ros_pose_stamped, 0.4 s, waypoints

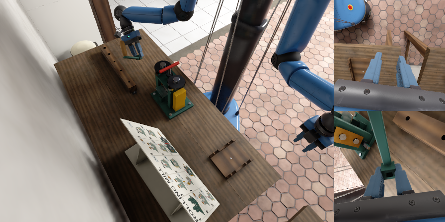R 324 -384 112, 22 63 -75, 50 -73 -46, 26. L 333 469 192, 0 0 -100, 42 91 0, 33. Base. Camera 862 279 880, -40 -35 -85, -64 77 -1
right_pose: {position: {x: 0.3238, y: -0.3843, z: 0.1119}, orientation: {x: -0.911, y: -0.211, z: -0.192, w: 0.299}}
right_gripper: {position: 0.0257}
left_pose: {position: {x: 0.3335, y: 0.4691, z: 0.1916}, orientation: {x: 0.217, y: 0.976, z: 0.001, w: 0.002}}
left_gripper: {position: 0.0327}
base: {forward: 0.0000, left: 0.0000, turn_left: 0.000}

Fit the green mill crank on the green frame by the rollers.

right_pose: {position: {x: 0.3293, y: -0.3335, z: 0.0845}, orientation: {x: -0.831, y: -0.328, z: -0.296, w: 0.339}}
right_gripper: {position: 0.0000}
left_pose: {position: {x: 0.3340, y: 0.4697, z: 0.1911}, orientation: {x: 0.217, y: 0.976, z: 0.000, w: 0.002}}
left_gripper: {position: 0.0321}
